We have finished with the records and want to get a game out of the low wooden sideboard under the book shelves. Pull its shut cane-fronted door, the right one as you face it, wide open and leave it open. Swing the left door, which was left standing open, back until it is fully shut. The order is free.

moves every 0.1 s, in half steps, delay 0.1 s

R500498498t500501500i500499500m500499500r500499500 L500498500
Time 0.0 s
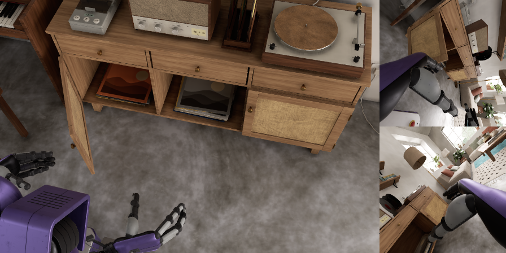C558 R452883403532509594594488469168t526482716i537682718m507683719r478684713l451681680e411841236 L321883444598493483482460410168t526518716i537318718m507317719r478316713l451319680e184860319

R503500507t500509501i500491501m500491500r500491500l500494504 L500502510502498502500
R508500522498502502500t500512501i500486501m500488500r500488500l500491505 L499506526504496509500
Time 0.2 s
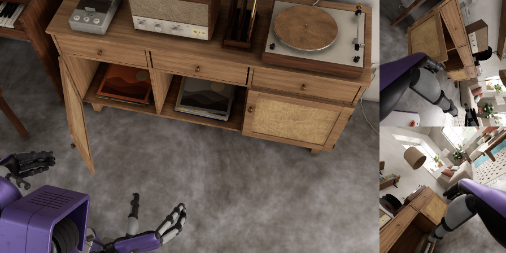C558 R453883403532509594594488469168t526484717i537679719m507681719r478681713l451679681e411841237 L321883445598493484483461410168t526519716i537318718m507317719r478316713l451319680e184860319

R519502542495504503500t500516501i500486500m500488500r500488500l500493504 L501510549507494516500
R528500558493504503500t500513500i500488500m500488500r500488500 L503514572510490522500
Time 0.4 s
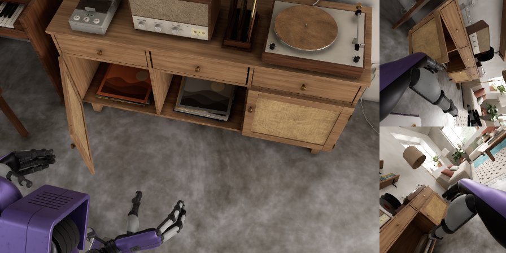C558 R455883408533511594594489468149t526494718i537668719m507672719r478672713l451673684e409845240 L321885450599499486487462409168t526519716i537318718m507317719r478316713l451319680e185862322

R534504569491504504500t500513500i500488500m500488500r500488500l501492504 L506514587513490527500e528536566
R539504576491504506500t500513500i500487500m500488500r500488500l501490504e494560574 L509510593515488531500e531536577
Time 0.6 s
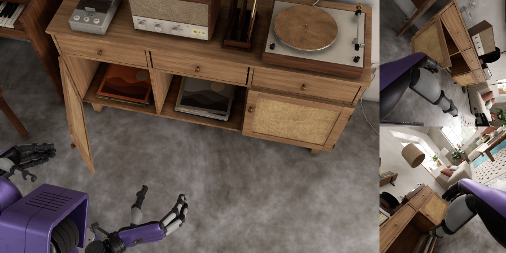C558 R459884416534514593594490467133t526503718i537661719m507664719r478664713l451670686e408850246 L322888460599509490493465407168t526519716i537318718m507317719r478316713l451319680e187865329

R542504581491506504500t500514500i500488500m500488500r500488500l500490504e499560583 L512506600514488533500e540536583
R546504580489506504500t500512500i500488500m500488500r500488500l500494503e500558587 L516496601512488533500e547536588
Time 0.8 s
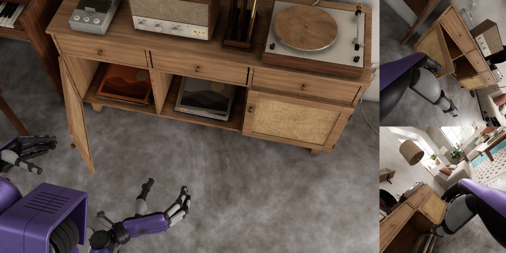C558 R464885425536517592593490465117t526511718i537652719m507657719r478657713l452662689e409856254 L323890471598521494501469405168t526519716i537318718m507317719r478316713l451319680e189869337

R547506578489504504500t500510500i500488500m500488500r500488500l500490502e504554588 L523490596513486531500e550534591
R549508574489504504500t500510500i500488500m500488500r500488500l500483502e512548588 L531488585513486531500e552530591
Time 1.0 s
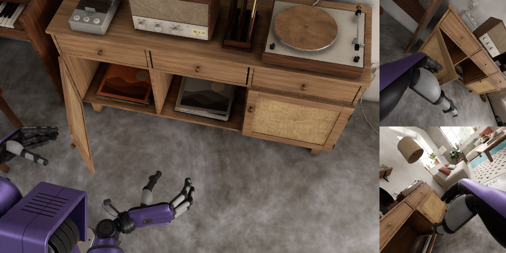C558 R469886434537520591593490464102t526518718i537645719m507649719r478649713l452658690e409861262 L325890483595533499508473404168t526519716i537318718m507317719r478316713l451319680e193872347

R552508573487502504500t500510500i500488500m500488500r500488500l500488501 L544490561513488527500e553524579
R554508573487502502500t500509500i500488500m500488500r500488500l500495498 L555496533514490521500e553518555
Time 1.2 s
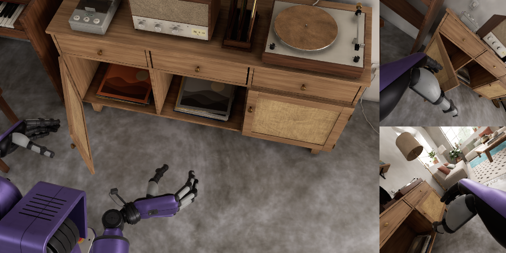C558 R475888443537524590593490464089t526524718i537637719m507641719r478641713l452644693e411865271 L330890491591542505515479403168t526519716i537317718m507317719r478316713l451319680e197874355

R556510571487502502500t500509500i500488500m500488500r500488500l500494499 L562504516516494515500e545512545
R558510570487502502500t500509500i500490500m500488500r500488500l500490500 L567508512517498509500e528508556
